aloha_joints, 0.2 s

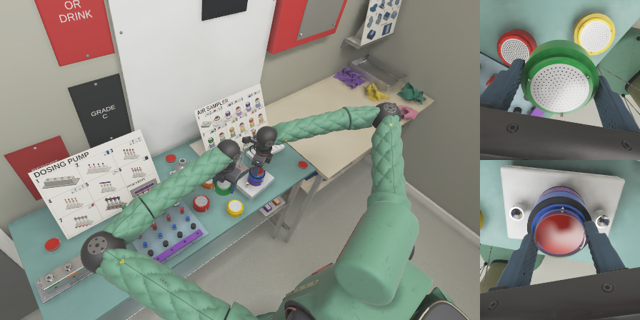R joints 111 56 -115 122 -84 78 38, 651 -256 120, 0 0 -100, 42 -91 0, 53. L joints 88 27 -82 114 91 -97 18, 643 -42 170, 0 0 -100, -94 -35 0, 76. Torso joints 631. Base. Camera 130 460 1152, 44 -49 -75, -64 -76 12
[1.538, 0.468, -1.428, 1.991, 1.584, -1.694, 0.308, 0.69, 1.940, 0.977, -2.004, 2.131, -1.470, 1.357, 0.663, 0.48, 0.631, 0.000, 0.000, 0.000]

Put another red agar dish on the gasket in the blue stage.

[1.539, 0.468, -1.428, 1.990, 1.584, -1.695, 0.308, 0.62, 1.939, 0.978, -2.004, 2.132, -1.469, 1.356, 0.664, 0.60, 0.631, 0.000, 0.000, 0.000]
